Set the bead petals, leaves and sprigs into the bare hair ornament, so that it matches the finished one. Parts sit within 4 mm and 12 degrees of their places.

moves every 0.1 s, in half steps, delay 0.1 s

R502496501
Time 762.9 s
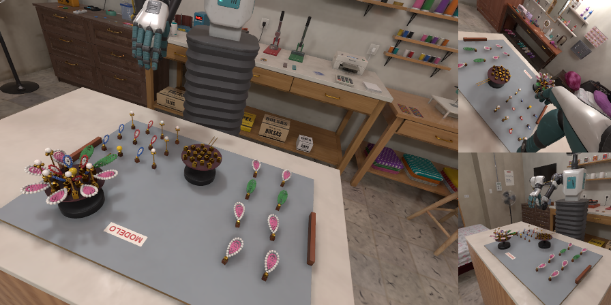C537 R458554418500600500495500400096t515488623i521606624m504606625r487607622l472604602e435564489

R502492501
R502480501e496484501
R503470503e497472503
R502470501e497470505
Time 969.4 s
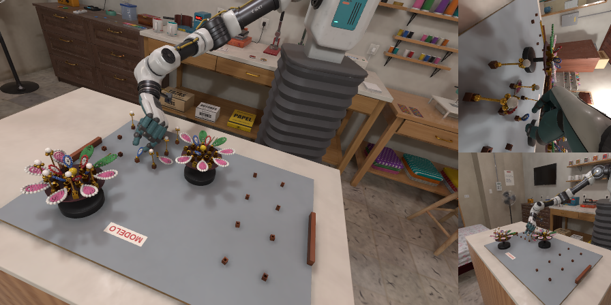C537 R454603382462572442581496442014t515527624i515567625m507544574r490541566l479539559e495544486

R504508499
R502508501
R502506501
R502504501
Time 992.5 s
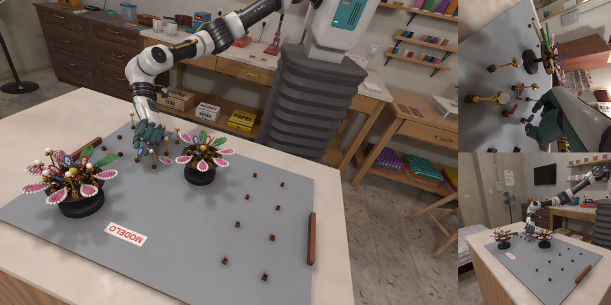C537 R454606382470583453581496442013t515527624i515567625m507543574r490540566l478539560e497544475

R503498503
R503498503
hold
hold
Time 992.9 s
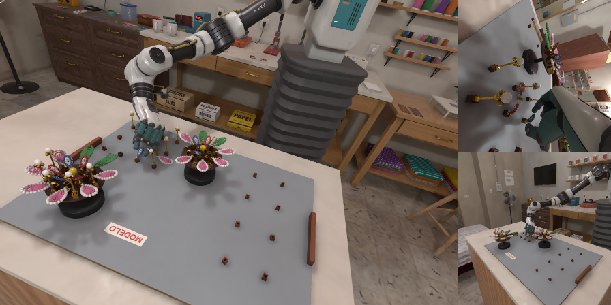C537 R454606382471583452581495442013t515527624i515567625m507543574r490540566l478539560e497544475

Rt499504501i500495500
hold
Rt500504500i501495500
Rt500506500i501494500
Rt500506500
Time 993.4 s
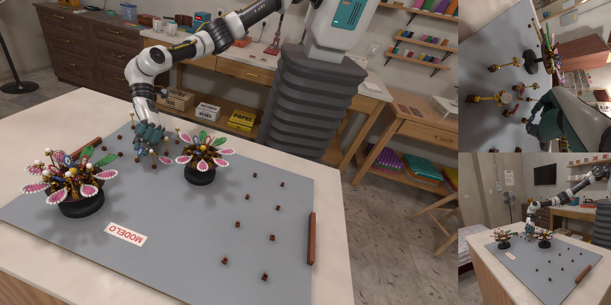C537 R454606382471583452581495442007t515531625i516562626m507544574r490540566l478539560e497544475

Rt500501500i500498500
Rt500502499i500497499m500500499r500500499l501500499
Rm500500497r500501498l501501498
Rt501506499i501494499
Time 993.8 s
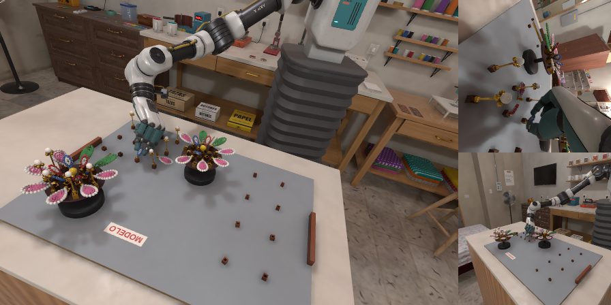C537 R454606382471583452581495442005t515532625i516560626m507544574r490540565l479539559e497544475

Rt501506499m500500497r500501498l500501498
hold
Ri500498499r500500499
Rt500499500i500502500m500500501
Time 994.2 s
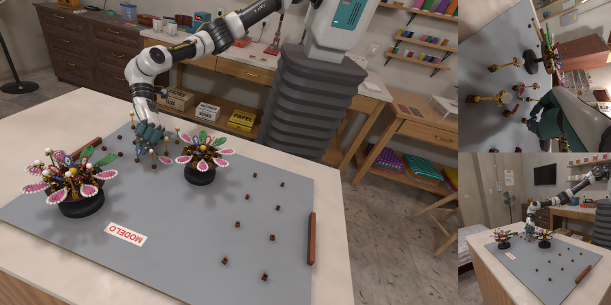C537 R454606382471583453581495442000t516536624i516556625m507544571r490541563l479540557e497544475

Rt500494500i499507500m500500502r500500502l500500501
Rt500491500i499511500l500500502
Rm500500502
Rt499495500r500500502
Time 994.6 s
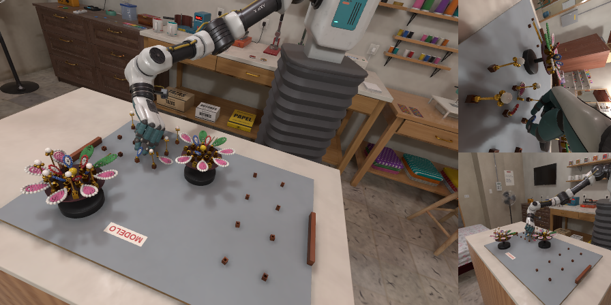C537 R454606382471583452581495442011t516529624i516565625m507544573r490541565l478540558e497544475

Rm500500502r500499501l500499501
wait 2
R502492501
R502490501l501500500
hold
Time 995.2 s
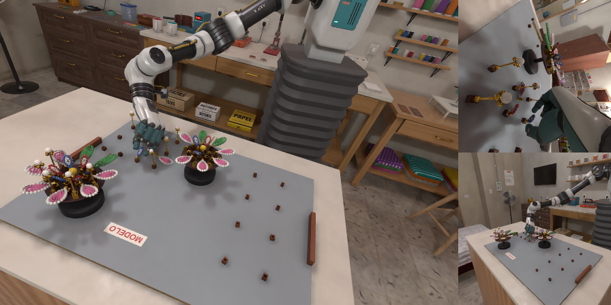C537 R454606382471583452581495442014t515527624i515567625m507544575r490540566l478539559e497544475

hold
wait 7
R505498503498500501500
R505500503
hold
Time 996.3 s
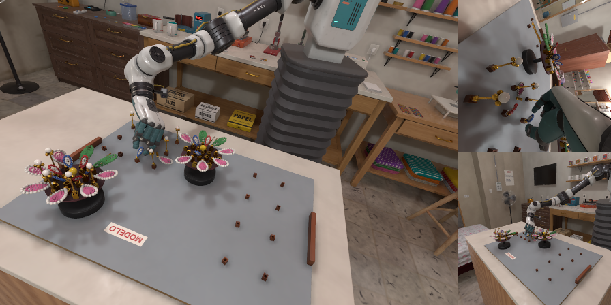C537 R454606382471583452581495442014t515527624i515567625m507544575r490540566l479539559e497544475

hold
R502496501
Rt501504500i500497500
hold
Rt500504500i500497500
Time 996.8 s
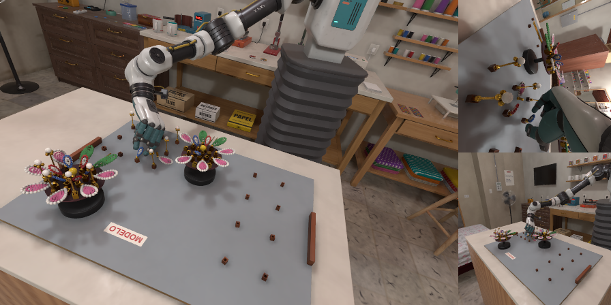C537 R454606382471583452581495442013t515527624i515566625m507544575r490540566l479539559e497544475

Rt500504500i500496500
hold
Rt500503500i500496500
Rt500501500i500498500
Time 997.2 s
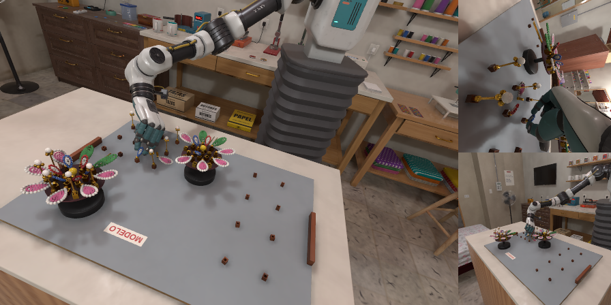C537 R454606382471583452581495442006t515532624i516562625m507544575r490540566l479539559e497544475

Rt500502499m500500499r500500499l500500499
Rm500500497r500501498l500500498
Rt500503499i500497499
Rm500500497r500501498
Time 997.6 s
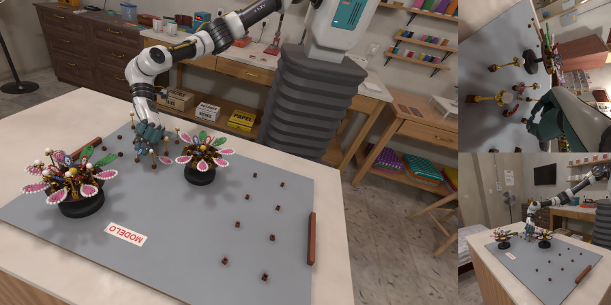C537 R454606382471583452581495442005t515532624i515562626m507544573r490540565l479539558e497544475

Rr500500498l500501499
hold
R502496499503500497500
R499494498509500493500
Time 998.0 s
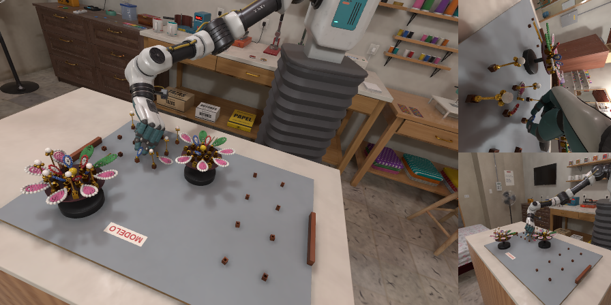C537 R454606382471583452581495442005t515532624i515561625m507544571r490541563l479540557e497544475

R501492498511500493500
hold
R504494501
hold
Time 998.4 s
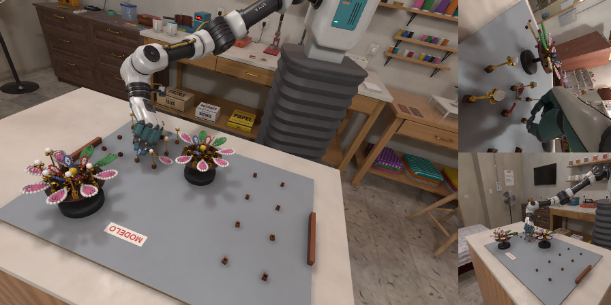C537 R453606381474586456581495442005t515532624i515561625m507544571r490541563l479540557e498542469

R503492503
R503490503
hold
hold
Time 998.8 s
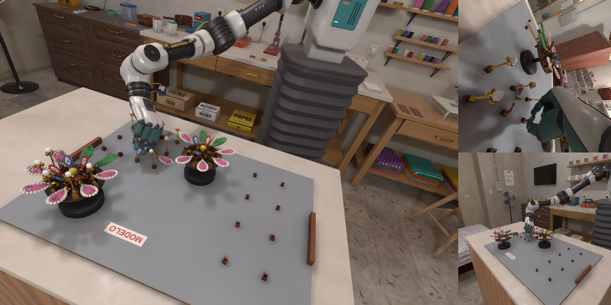C537 R454605381474586456581495442005t515532624i515561625m507544571r490541563l479540557e498542470

hold
hold
R502494501
hold
R505492503
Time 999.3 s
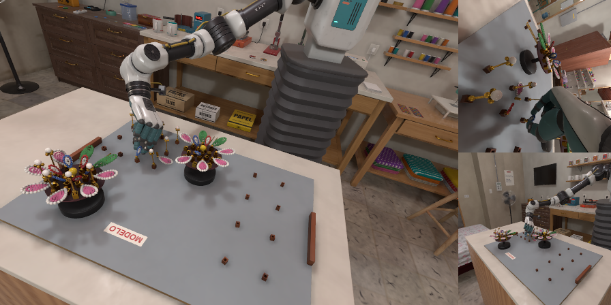C537 R453605381474586456581495442005t515532624i515561625m507544571r490541563l479540557e498542470

R505490503
R503486503
R502480501
R505472503
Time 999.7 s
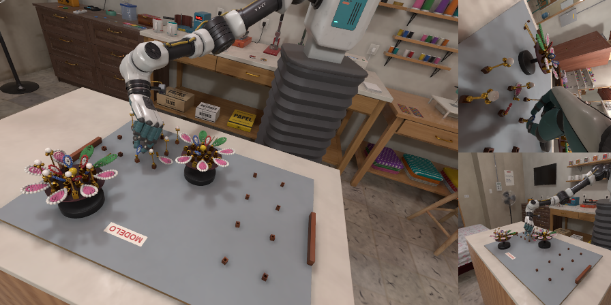C537 R453604381474586456581495442005t515532624i515561625m507544571r490541563l479540557e497542471

R505464503
R509458502500502500500
R520450499500508500500
R537448498500514500500
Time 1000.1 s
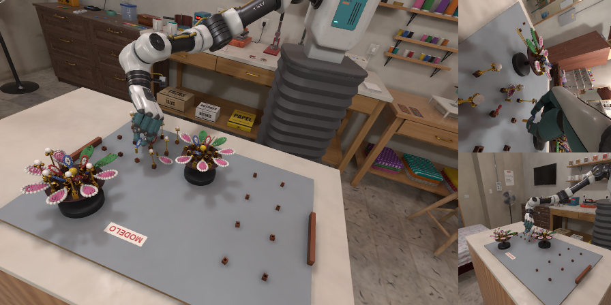C537 R455595381473586457580495440005t515532624i515561625m507544571r490541563l479540557e494541477

R557446497500522500500
R573446493498526501500
R586444489498530501500
R592442487498534501500
